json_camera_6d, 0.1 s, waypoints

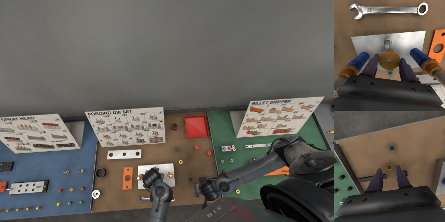R 194 433 856, 0 36 93, -100 6 -2, 38. L -65 374 840, 0 37 93, -98 -18 7, 57. Base. Head -29 69. Camera 996, 0 -36 -93
{"right": {"position": [0.194, 0.433, 0.856], "rotation": [0.068, 0.930, -0.361, -0.998, 0.064, -0.024], "gripper": 0.038}, "left": {"position": [-0.065, 0.374, 0.840], "rotation": [-0.191, 0.913, -0.361, -0.982, -0.178, 0.069], "gripper": 0.057}, "base": [0.000, 0.000, 0.000], "head": [-0.500, 1.198]}

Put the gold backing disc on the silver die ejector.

{"right": {"position": [0.193, 0.433, 0.856], "rotation": [0.067, 0.928, -0.368, -0.998, 0.062, -0.025], "gripper": 0.038}, "left": {"position": [-0.065, 0.379, 0.854], "rotation": [-0.191, 0.912, -0.362, -0.982, -0.178, 0.069], "gripper": 0.044}, "base": [0.000, 0.000, 0.000], "head": [-0.513, 1.196]}
